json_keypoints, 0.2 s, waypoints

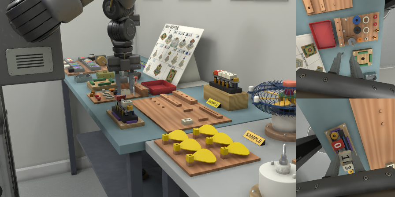R 344 0 955, 0 0 -100, 100 -8 0, 31. L 450 350 1074, 0 0 -100, -95 31 0, 24. Base. Camera 69 -1175 1274, 28 92 -28, 95 -30 -3
{"right": {"points": [343.2, 0.1, 1075.4, 318.1, 2.3, 955.3, 369.4, -2.1, 955.5]}, "left": {"points": [450.4, 350.0, 1193.7, 429.2, 357.1, 1073.8, 470.8, 343.6, 1073.6]}, "base": [0.0, 0.0, 0.000]}

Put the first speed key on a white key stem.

{"right": {"points": [332.9, 1.1, 1065.6, 311.3, 0.6, 945.7, 352.9, 2.9, 945.4]}, "left": {"points": [451.0, 349.2, 1193.4, 429.8, 356.4, 1073.5, 471.4, 342.9, 1073.3]}}
